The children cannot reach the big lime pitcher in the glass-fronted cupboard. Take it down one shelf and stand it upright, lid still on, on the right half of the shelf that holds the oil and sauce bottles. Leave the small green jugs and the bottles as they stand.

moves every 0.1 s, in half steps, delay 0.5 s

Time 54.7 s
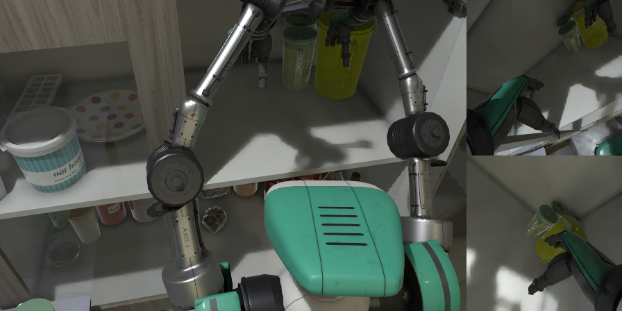C541 R568625496500600500483500598096t515488623i521606624m504606625r487607622l472604602e595634415 L510606441500600500518500402096t515512623i521394624m504394625r487393622l472396602e471617372

hold
Rt507504501i500503499m500501500
Rt537527501i501509496m500509499r500504499
Rt558557487i503525486m500522495r499513495l497504497
Rt549581466i505530479m500538483r497528485l494509493
Rt509586453i504527478m500535479r496530480l490516486
Rt485560464r496521484l491516485
Ri501505495l495508492
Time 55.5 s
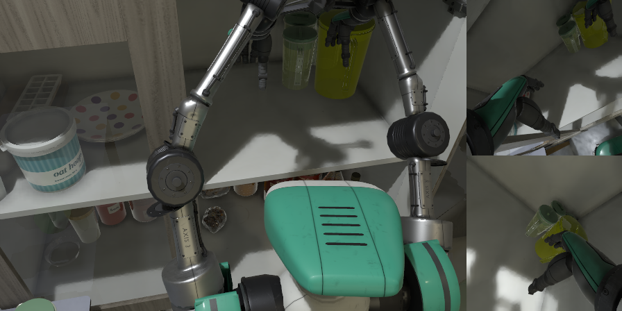C541 R568625496500600500483500598096t517489623i521606624m504606625r487607622l472604602e595634415 L510606441500600500518500402096t515512623i521394624m504394625r487393622l472396602e471617372

Rt490510494i501500500m501501499l498503497
Rt496502499i499483509m501489509r500495504l499502497
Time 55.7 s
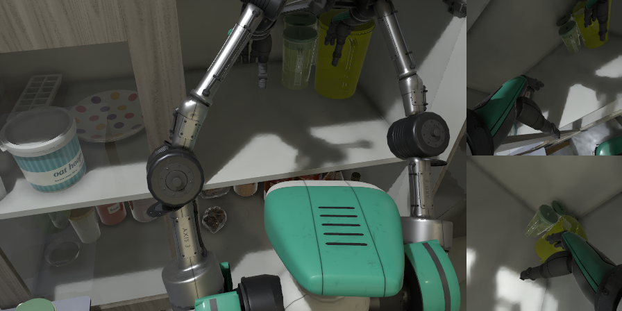C541 R568625496500600500483500598088t553513623i522615620m504617624r487612620l471605602e595634415 L510606441500600500518500402096t515512623i521394624m504394625r487393622l472396602e471617372

Rt502498502i498460510m501464516r502477513l501491505
Rt502496504i497450500m500446509r503454512l504470511
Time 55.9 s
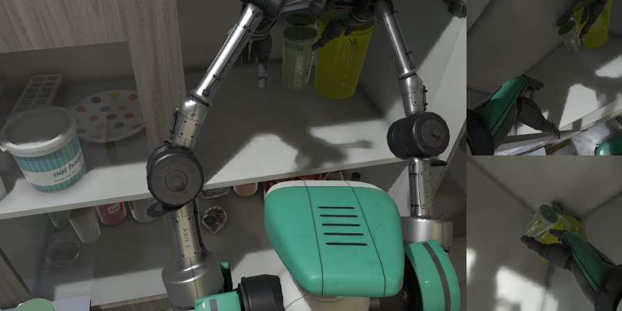C541 R568625496500600500483500598053t579571594i525635607m504645610r485634608l466611597e595634415 L510606441500600500518500402096t515512623i521394624m504394625r487393622l472396602e471617372

Rt505495503i498463492m500449497r503450503l506458504
Rm500470493r502464494l505464496
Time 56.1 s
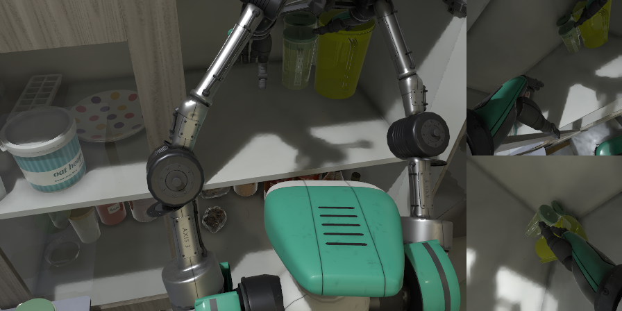C541 R568625496500600500483500598031t563599577i526639602m504652604r483642600l462619590e595634415 L510606441500600500518500402096t515512623i521394624m504394625r487393622l472396602e471617372

Ri500494497l502481494
Rt501499501m500496498r501493496
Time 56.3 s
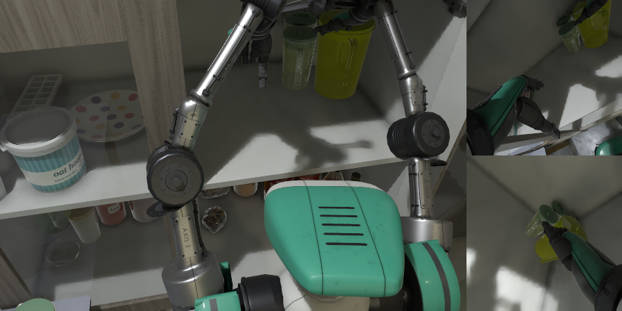C541 R568625496500600500483500598025t560602575i526634607m504649606r482641601l461620589e595634415 L510606441500600500518500402096t515512623i521394624m504394625r487393622l472396602e471617372

Rm500499499l501496498
R494502502500498504500 L499498486502504500500
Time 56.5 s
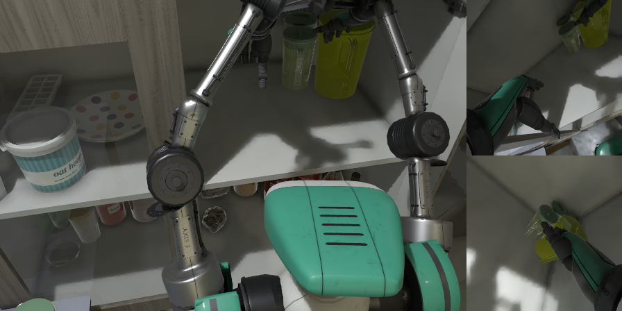C541 R568625496500600500483500598000t561599578i524598613m505614619r484616613l463607597e595634415 L510606441500600500518500402096t515512623i521394624m504394625r487393622l472396602e471617372

R486506509500494508500 L500496464504508502500
R475512513503488516500 L495498438504516500500
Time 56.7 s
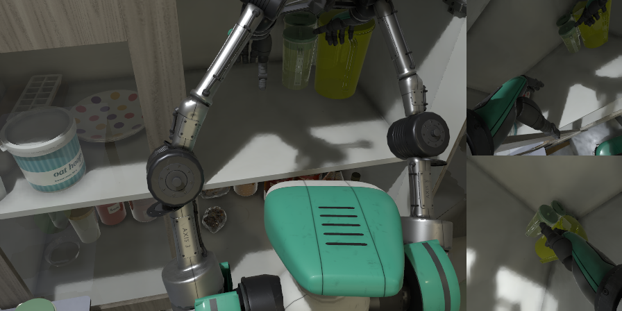C541 R568625496500600500483500598000t563597579i523582606m505588613r486586610l467577596e595634415 L510606441500600500518500402096t515512623i521394624m504394625r487393622l472396602e471617372

R465516518503484522500 L485504415504524494500
R461520520504482528500 L473510403503528488500
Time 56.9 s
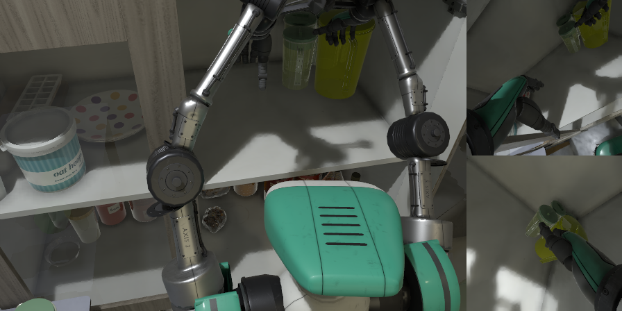C541 R568625496500600500483500598000t564596579i523580605m505584612r487580607l467571593e595634415 L510606441500600500518500402096t515512623i521394624m504394625r487393622l472396602e471617372

R453520523504480530500 L462518400501530486500
R453522523504480532500 L452524403501528486500
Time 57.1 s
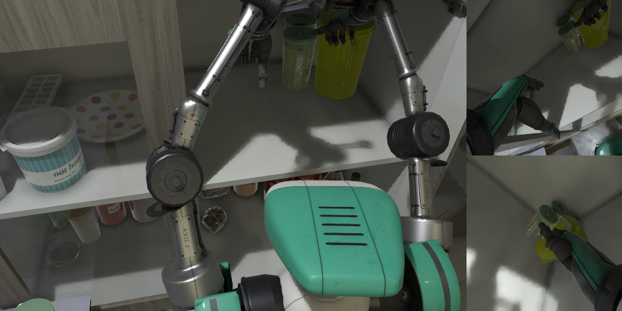C541 R567625496499600500482500598000t564596580i523580605m505584611r487579606l469569592e596634415 L510606440500600501517501402096t515512623i521394624m504394625r487393622l472396602e470617372

R453524523504482534500 L445524405501526488500
R455524521502484534500 L437524411503520488500
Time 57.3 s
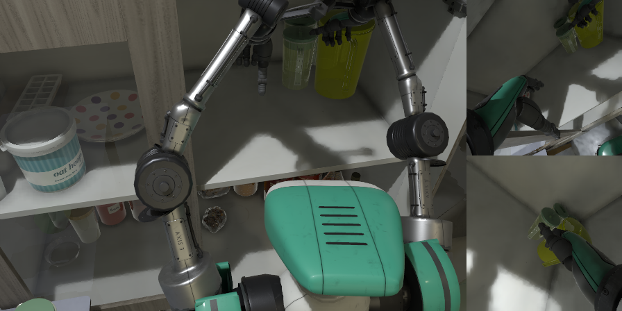C541 R565626498494600501478498598000t564596580i523580605m505584611r487579606l469568592e596635416 L509606434500600503512503401096t515512623i521394624m504394625r487393622l472396602e465617369

R453524519502484534500 L429524418505516490500
R451524517502484534500 L418524429506512492500
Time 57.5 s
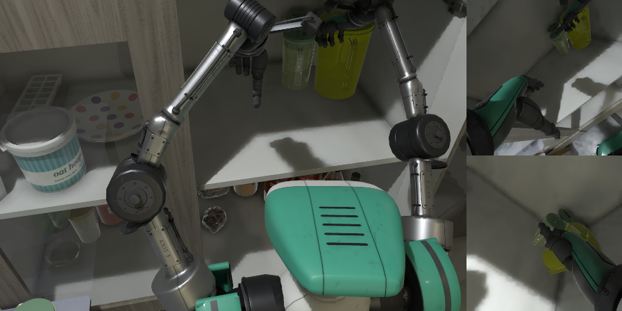C541 R561628500485599501472495596000t564596580i523580605m505584611r487579606l469568592e599638418 L507607424504600504502504400096t515512623i521394624m504394625r487393622l472396602e454619364

R449526517502484534500 L408522439506508492500
R447528515502486536500 L403520447508506492500
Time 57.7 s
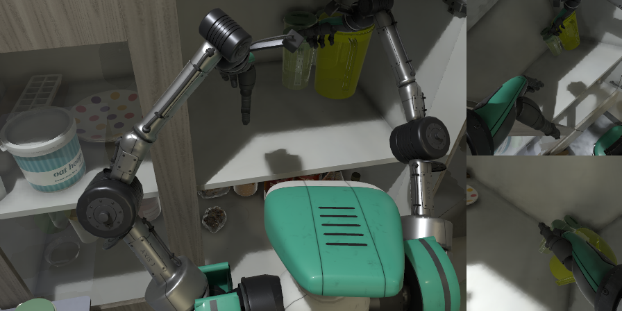C541 R555631502474597501466490593000t564596580i523580605m505584611r487579606l469568592e601642421 L502610414509599505492506400096t515512623i521394624m504394625r487393622l472396602e443624360

R449528515500488536500 L401522453508502492500
R451526511500488534500 L404522459508500494500
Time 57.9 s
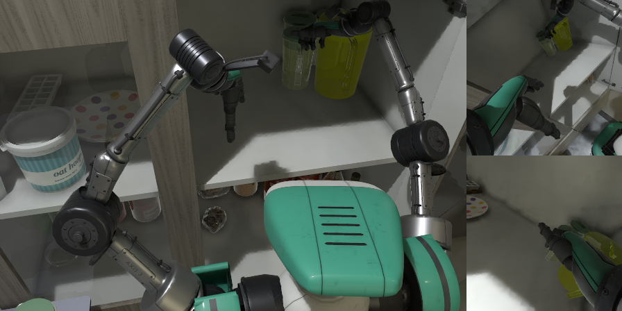C541 R550633504463593500462485591000t564596580i523580605m505584611r487579606l468568592e603646423 L496612405514599506485508401096t515512623i521394624m504394625r487393622l472396602e434630356

R450526509500490532500 L408522461510500493500
R458522506500492528500 L420520468508500494500
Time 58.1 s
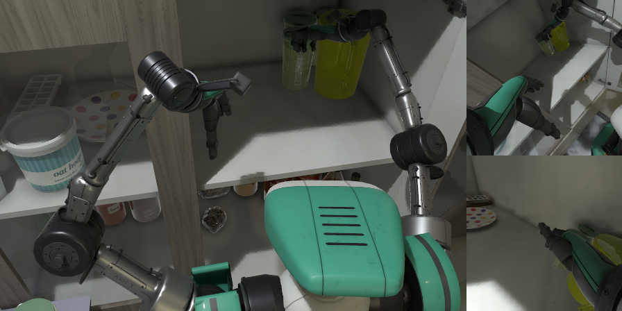C541 R544636506452588498459479589000t564596580i523580605m505584611r487579606l468568592e604651425 L488615397517598508481511402096t515512623i521394624m504394625r487393622l472396602e426638351

R470518506497494522500 L439516475506498496500
R482510503499498514500 L465508486504498498500
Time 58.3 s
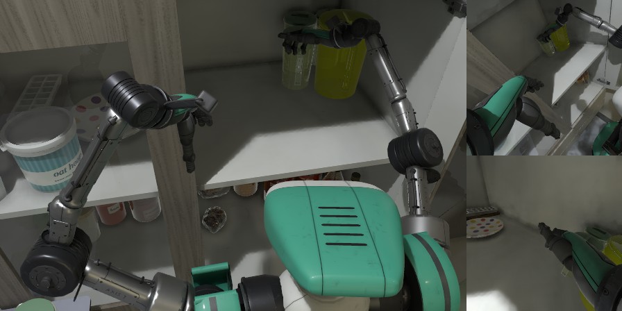C541 R538638508442581496457473586000t564596580i523580605m505584611r487579606l468568592e605656427 L478617392521597511480515403096t515512623i521394624m504394625r487393622l472396602e420646346

L488502493
R500500500500500502500 L500500498
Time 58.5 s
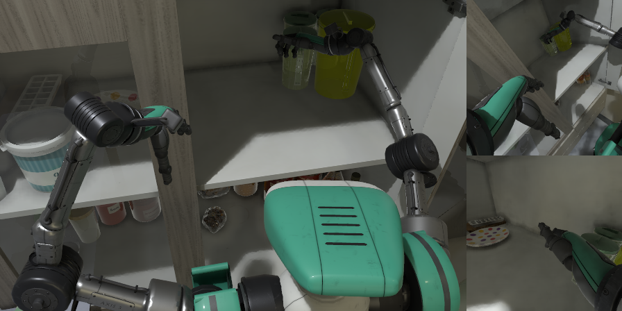C541 R532641509433574493457468584000t564596580i523580605m505584611r487579606l468568592e604662429 L468620388524596514480519404096t515512623i521394624m504394625r487393622l472396602e416653342

hold
hold
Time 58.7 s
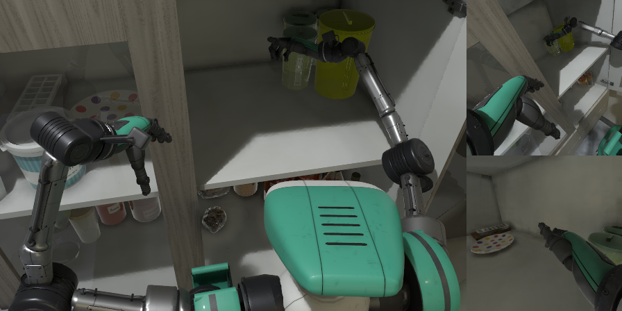C541 R527643510426566491458464583000t564596580i523580605m505584611r487579606l468568592e604667431 L459622384526595517481523404096t515512623i521394624m504394625r487393622l472396602e413660337

R500500500 L500498500
L500494500
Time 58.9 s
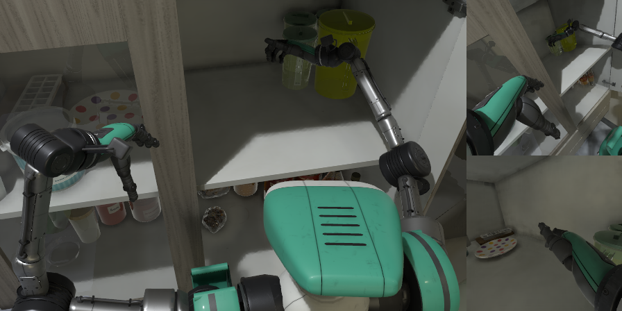C541 R525644510422562490459462583000t564596580i523580605m505584611r487579606l468568592e604669431 L454623383528594519482524405096t515512623i521394624m504394625r487393622l472396602e413663335

Re504496498 L500490498e500492504
Re504492496 L502484498e500486504
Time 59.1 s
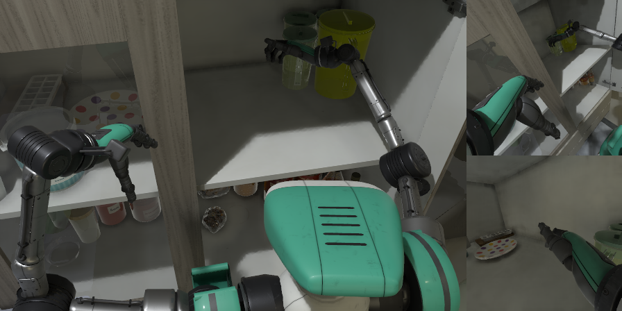C541 R525644510422561490459461583000t564596580i523580605m505584611r487579606l468568592e604670431 L454623382527594519482524405096t515512623i521394624m504394625r487393622l472396602e413663335

R500500498e504490494 L502480498e498482504
R500502498e504490494 L500478498e500480502
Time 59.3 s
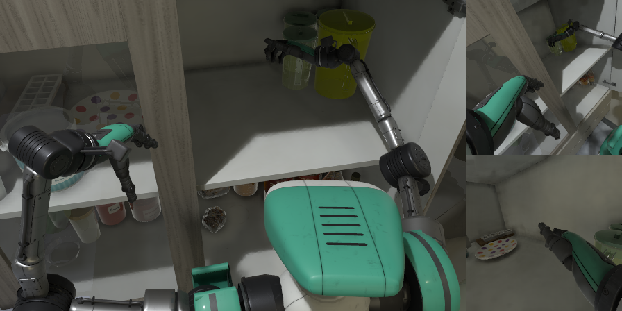C541 R525644510422561490459461583000t564596580i523580605m505584611r487579606l468568592e604670431 L454623382527594519482524405096t515512623i521394624m504394625r487393622l472396602e413663335

Re506488494 L500476498e500476500
Re504488494 L500472498e500472500
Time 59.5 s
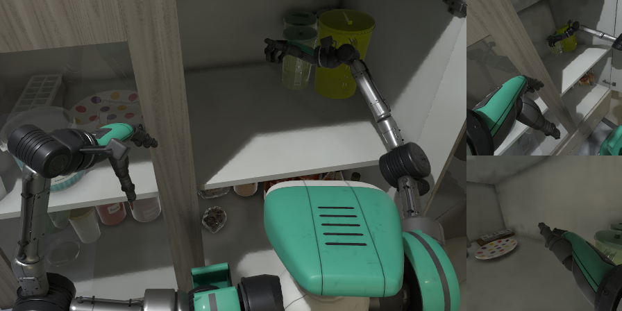C541 R525644510422561490459461583000t564596580i523580605m505584611r487579606l468568592e604670431 L454623382527594519482524405096t515512623i521394624m504394625r487393622l472396602e413663336

Re504482492 L502466500e502466500
Re504482492 L500464500e502464498
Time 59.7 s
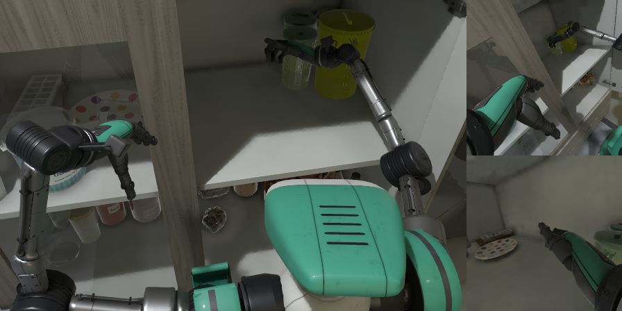C541 R525644510422561490459461583000t564596580i523580605m505584611r487579606l468568592e604669431 L454621382527594519482524405096t515512623i521394624m504394625r487393622l472396602e413662336

Re504482492 L500462500e502462500
Re503478490 L500458500e502458498
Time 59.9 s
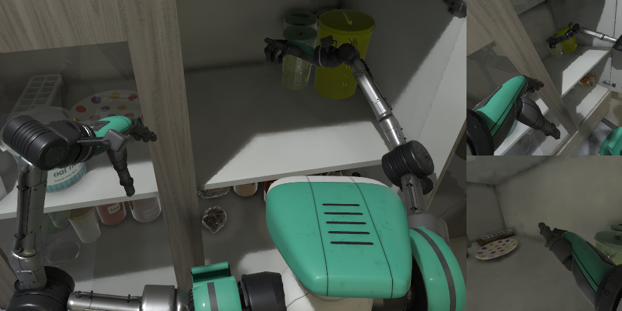C541 R525644510422561490459461582000t564596580i523580605m505584611r487579606l468568592e604668430 L454618382527594519482524405096t515512623i521394624m504394625r487393622l472396602e413659336

Re503478490 L500458500e502458498
R500502500e503478490 L500456500e502458498
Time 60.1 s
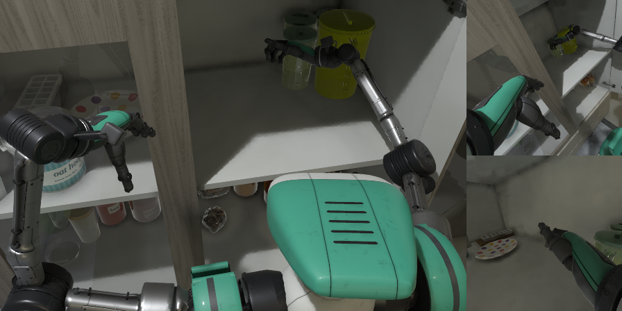C541 R525644510422561490459461583000t564596580i523580605m505584611r487579606l468568592e605666429 L454615382527594519482524405096t515512623i521394624m504394625r487393622l472396602e413656337

Re503478490 L500454500e502456502
Re503478490 L500454500e502456504
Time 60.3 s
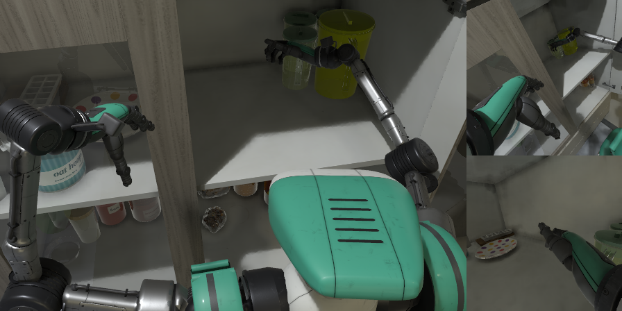C541 R525644510422561490459461583000t564596580i523580605m505584611r487579606l468568592e605665429 L454611382527594519482524405096t515512623i521394624m504394625r487393622l472396602e413653337

Re502478492 L500454500e502456506
Re502480492 L500454500e502456508
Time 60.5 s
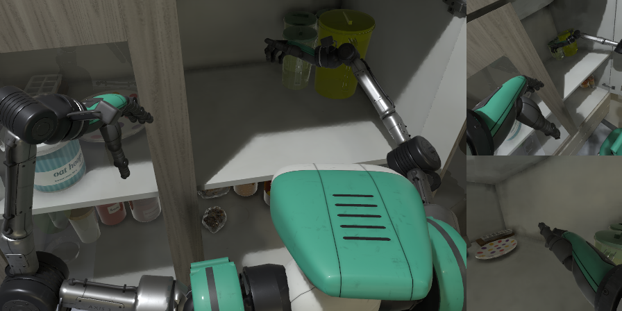C541 R525644510422561490459461583000t564596580i523580605m505584611r487579606l468568592e606662428 L454607382527594519482524405096t515512623i521394624m504394625r487393622l472396602e413648337

Re502480492 L500452502e502456508
Re502478492 L502454502e502456508
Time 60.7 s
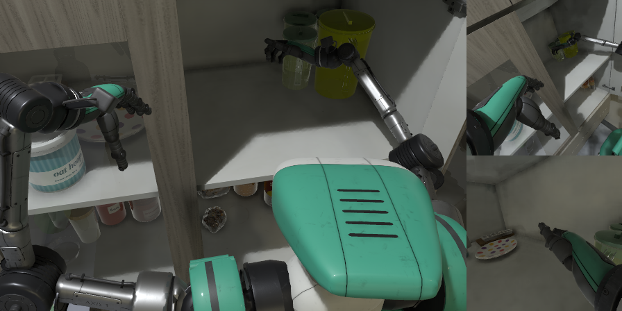C541 R525644510422561490459461583000t564596580i523580605m505584611r487579606l468568592e606660427 L454602382527594519482524405096t515512623i521394624m504394625r487393622l472396602e413644336

R500500500e502478492 L502456500e502458506
Re500478492 L500462500e500464502
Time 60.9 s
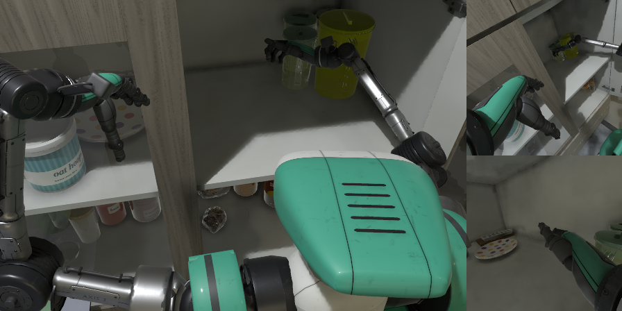C541 R525644510422561490459461583000t564596580i523580605m505584611r487579606l468568592e606657426 L454597382527594519482524405096t515512623i521394624m504394625r487393622l472396602e413639337

R500500500e500478492 L500464500e500464500
R500498500e500476492 L500464502e500464500
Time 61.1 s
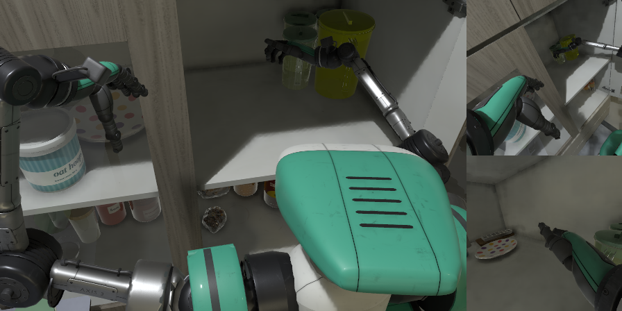C541 R525645510422561490459461583000t564596580i523580605m505584611r487579606l468568592e606655425 L454592382527594519482524405096t515512623i521394624m504394625r487393622l472396602e414634338

Re502478494 L500466500e498466498
Re502478494 L500470500e498470498
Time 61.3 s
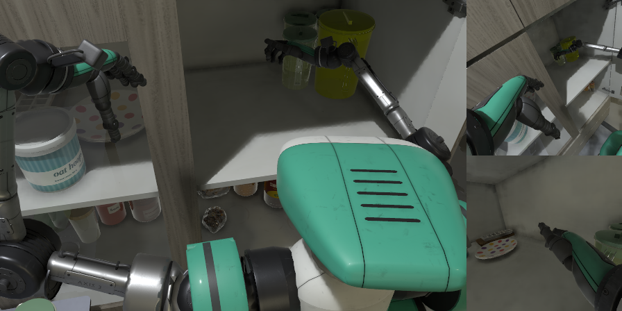C541 R525644510422561490459461583000t564596580i523580605m505584611r487579606l468568592e607653424 L454587382527594519482524405096t515512623i521394624m504394625r487393622l472396602e414629339

Re500484494 L500474500e498474502
R500498500e500486496 L500476500e500476506
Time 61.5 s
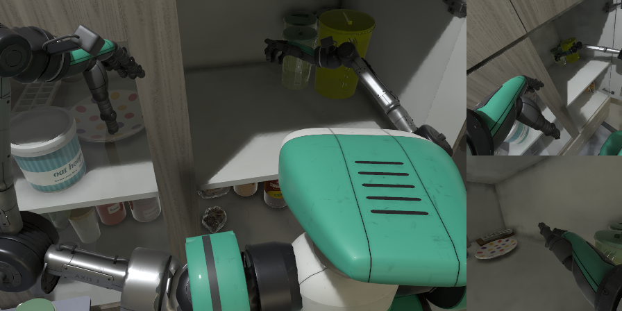C541 R525644510422561490459461583000t564596580i523580605m505584611r487579606l468568592e607651423 L454583382527594519482524405096t515512623i521394624m504394625r487393622l472396602e414625339

Re500490496 L500480500e501482510
Re500494498 L500484500e501486512
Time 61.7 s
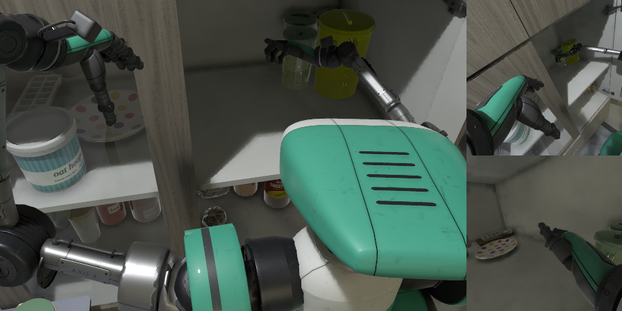C541 R525644510422561490459461583000t564596580i523580605m505584611r487579606l468568592e607648422 L454580382527594519482524405096t515512623i521394624m504394625r487393622l472396602e414621339

L500488502
Re502496498 L500494500e501494510
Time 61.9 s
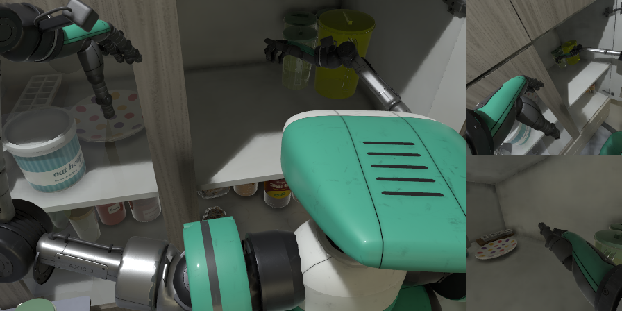C541 R525644510422561490459461583000t564596580i523580605m505584611r487579606l468568592e607646422 L454577382527594519482524405096t515512623i521394624m504394625r487393622l472396602e414618339

L500496500
hold
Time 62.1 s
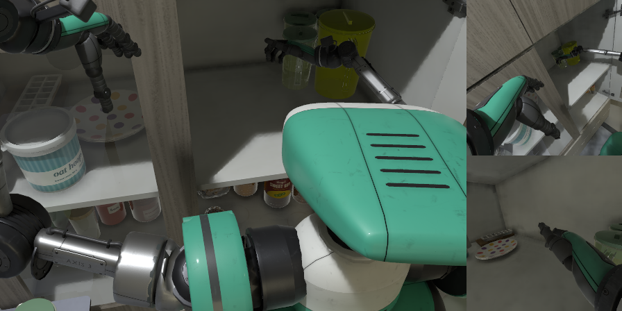C541 R525644510422561490459461582000t564596580i523580605m505584611r487579606l468568592e606644421 L454574382527594519482524405096t515512623i521394624m504394625r487393622l472396602e414616339

hold
hold
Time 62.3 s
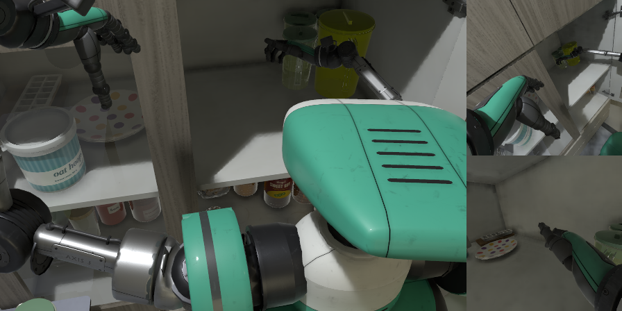C541 R525644510422561490459461583000t564596580i523580605m505584611r487579606l468568592e606644421 L454573382527594519482524405096t515512623i521394624m504394625r487393622l472396602e414614341

hold
R502498500500502504500
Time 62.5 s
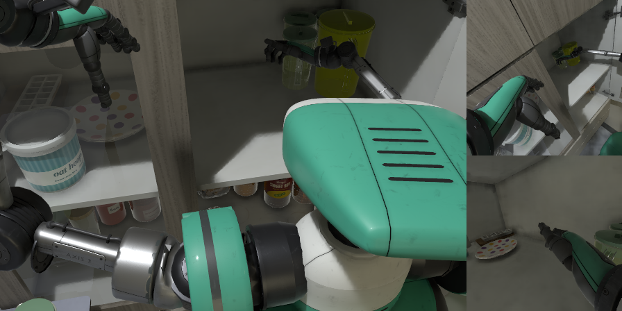C541 R525645510422561490459461583000t564596580i523580605m505584611r487579606l468568592e606643421 L454573382527594519482524405096t515512623i521394624m504394625r487393622l472396602e414614341

R504498502499504510500
R508502506499508518500
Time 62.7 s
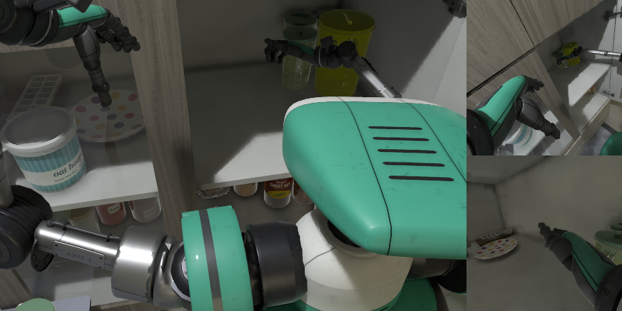C541 R525644510422561490459461583000t564596580i523580605m505584611r487579606l468568592e606643421 L454572383527594519482524405096t515512623i521394624m504394625r487393622l472396602e414614342

R510502507499514526500
R514504507498518530500
R516504507496520532500
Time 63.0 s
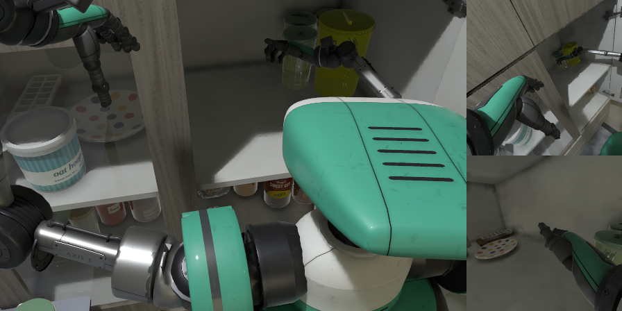C541 R525644510422561490459461583000t564596580i523580605m505584611r487579606l468568592e606643421 L454572382527594519482524405096t515512623i521394624m504394625r487393622l472396602e414614342

R518504505496522534500
R518504503496522534500
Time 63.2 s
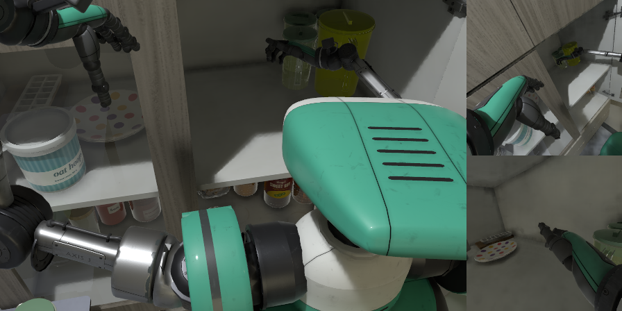C541 R525644510419558491462460584000t564596580i523580605m505584611r487579606l468568592e607644421 L454572382527594519482524405096t515512623i521394624m504394625r487393622l472396602e414614342

R520504503494524532500
R520502501494524530500
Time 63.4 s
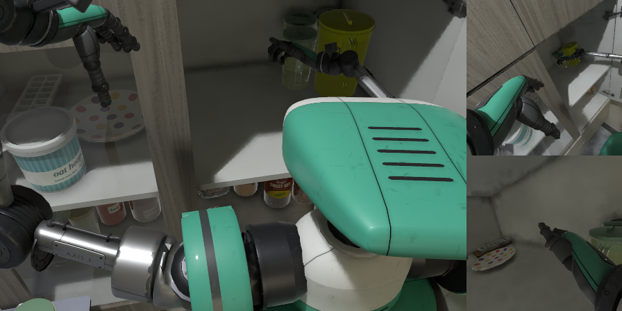C541 R526644512413549496471457585000t564596580i523580605m505584611r487579606l468568592e609648419 L454572383527594519482524405096t515512623i521394624m504394625r487393622l472396602e414614342

R522502499496526530500
R524500497496526530500
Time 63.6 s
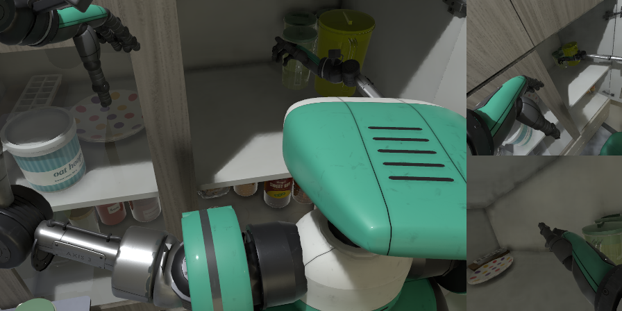C541 R528645513408539502483455588000t564596580i523580605m505584611r487579606l468568592e611653417 L454572383527594519482524405096t515512623i521394624m504394625r487393622l472396602e414614342

R528500492496528530500
R530498490498528528500
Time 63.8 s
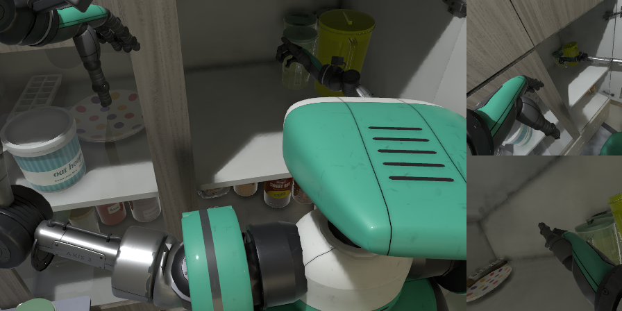C541 R530644513404528509496455589000t564596580i523580605m505584611r487579606l468568592e613659414 L454572382527594519482524405096t515512623i521394624m504394625r487393622l472396602e414614342

R529498486501530526500
R531496484503532524500
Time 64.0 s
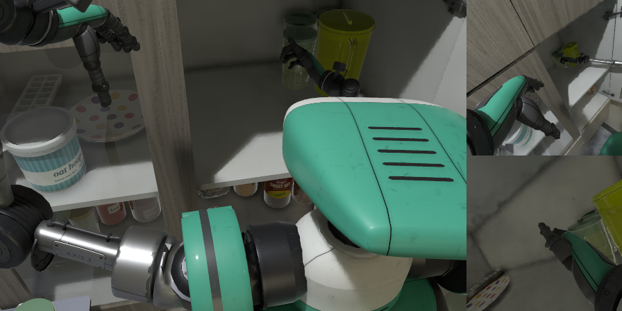C541 R532644513403517518509457590000t564596580i523580605m505584611r487579606l468568592e614663412 L454572382527594519482524405096t515512623i521394624m504394625r487393622l472396602e414614342

R533496482503534520500
R533494480503536518500
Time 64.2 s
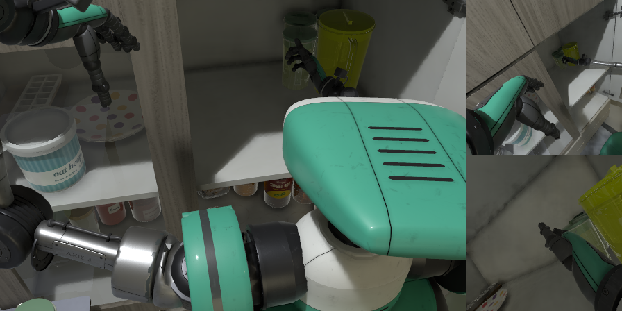C541 R535644513404507527522460589000t564596580i523580605m505584611r487579606l468568592e616667409 L454572382527594519482524405096t515512623i521394624m504394625r487393622l472396602e414614342

R533494480501538514500
R535492480501538514500
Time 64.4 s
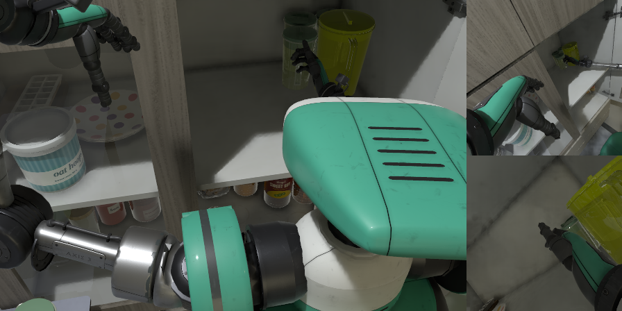C541 R538644513407498537535463586000t564596580i523580605m505584611r487579606l468568592e618670406 L454572382527594519482524405096t515512623i521394624m504394625r487393622l472396602e414614342

R537492480501538512500
R539492480501538512500
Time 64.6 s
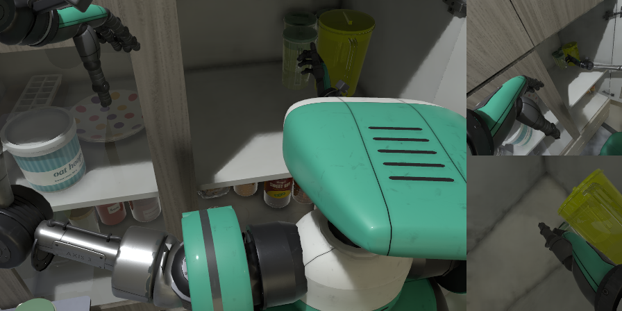C541 R542643511413490548548466581000t564596580i523580605m505584611r487579606l468568592e620672403 L454572382527594519482524405096t515512623i521394624m504394625r487393622l472396602e414614342

R541490482499538512500
R543488484499538512500
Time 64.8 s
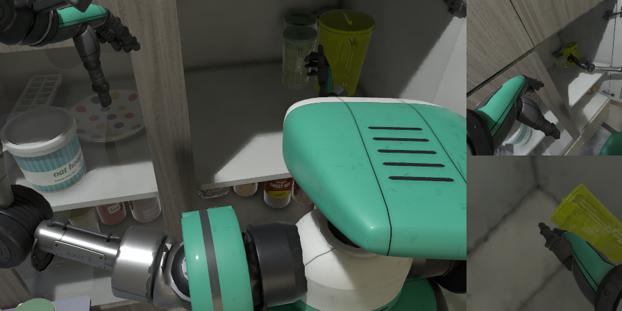C541 R546642510421484559561468573000t564596580i523580605m505584611r487579606l468568592e621675401 L454572382527594519482524405096t515512623i521394624m504394625r487393622l472396602e414614342

R547490483499538510500
R549490483499538510500
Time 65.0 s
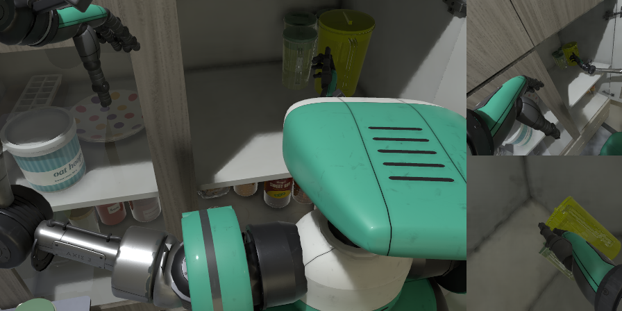C541 R550642508430481569571471564000t564596580i523580605m505584611r487579606l468568592e620677399 L454572382527594519482524405096t515512623i521394624m504394625r487393622l472396602e414614342

R553490485499540510500
R555490487501540510500
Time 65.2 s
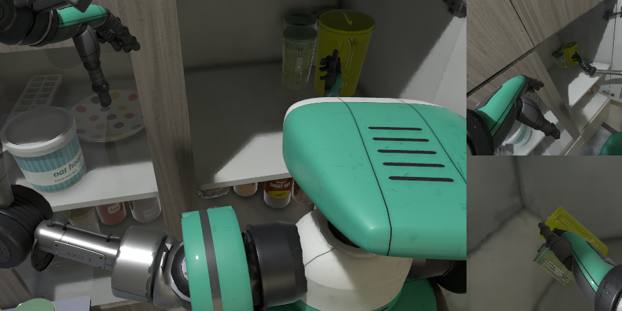C541 R555641506441478578581475553000t564596580i523580605m505584611r487579606l468568592e618679398 L454572382527594519482524405096t515512623i521394624m504394625r487393622l472396602e414614342

R555490487501538510500
R553490487501538510500
